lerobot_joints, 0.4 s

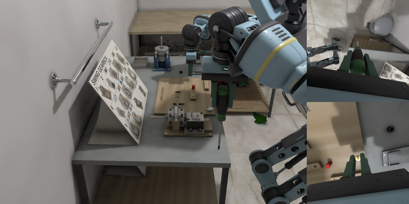R joints 122 72 -88 117 -91 89 49, 456 -362 49, 1 0 -100, -6 -100 0, 14. L joints 162 62 -94 103 116 -114 127, 440 349 299, -1 0 -100, 99 -16 -1, 31. Torso joints 290. Base. Camera 596 1053 721, 3 -86 -51, -100 -2 -3
{"right_j1.pos": 121.6, "right_j2.pos": 71.6, "right_j3.pos": -88.3, "right_j4.pos": 116.7, "right_j5.pos": -91.4, "right_j6.pos": 89.3, "right_j7.pos": 48.6, "right_grip.pos": 13, "left_j1.pos": 161.6, "left_j2.pos": 61.6, "left_j3.pos": -94.2, "left_j4.pos": 103.4, "left_j5.pos": 115.5, "left_j6.pos": -113.8, "left_j7.pos": 127.4, "left_grip.pos": 28, "t1.pos": 290.2, "forward.pos": 0.0, "left.pos": 0.0, "turn_left.pos": 0.0}

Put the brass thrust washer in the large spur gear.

{"right_j1.pos": 124.1, "right_j2.pos": 60.5, "right_j3.pos": -86.9, "right_j4.pos": 119.5, "right_j5.pos": -88.8, "right_j6.pos": 92.4, "right_j7.pos": 62.4, "right_grip.pos": 9, "left_j1.pos": 161.4, "left_j2.pos": 61.7, "left_j3.pos": -94.3, "left_j4.pos": 103.6, "left_j5.pos": 115.4, "left_j6.pos": -113.6, "left_j7.pos": 127.4, "left_grip.pos": 0, "t1.pos": 292.3, "forward.pos": 0.1, "left.pos": 0.0, "turn_left.pos": 0.0}
